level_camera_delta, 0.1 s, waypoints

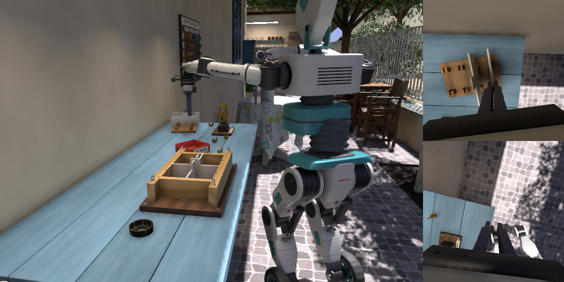R 264 271 1796, 0 100 0, 100 0 -8, 21. L -131 332 1803, 0 100 0, 1 0 100, 3. Base. Camera 403, 0 26 96, 100 1 0

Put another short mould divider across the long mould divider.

R499500499500499500500 L504442501500500500497 B500500500
